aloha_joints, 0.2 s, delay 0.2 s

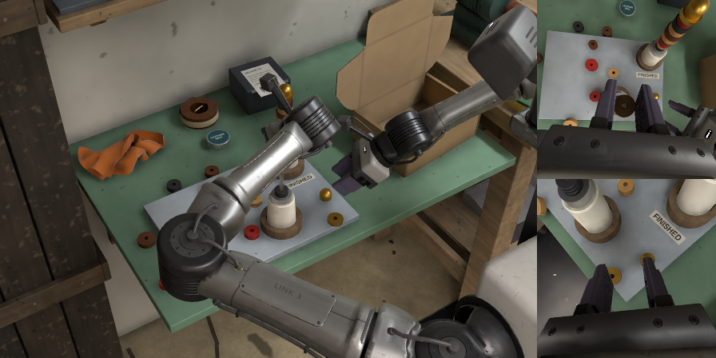R joints 101 26 -118 102 -113 25 38, 573 6 902, 39 59 -71, 83 -56 0, 40. L joints 98 38 -90 109 -123 76 70, 606 135 1047, 69 -6 -72, -9 -100 0, 26. Torso joints 487. Base. Camera -318 708 1989, 62 -37 -69, -52 -85 -1
[1.715, 0.668, -1.565, 1.898, -2.139, 1.323, 1.222, 0.28, 1.757, 0.446, -2.053, 1.775, -1.968, 0.433, 0.659, 0.42, 0.487, 0.000, 0.000, 0.000]

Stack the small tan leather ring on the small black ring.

[1.724, 0.670, -1.591, 1.903, -2.143, 1.307, 1.237, 0.00, 1.759, 0.446, -2.053, 1.776, -1.966, 0.433, 0.659, 0.42, 0.487, 0.000, 0.000, 0.000]
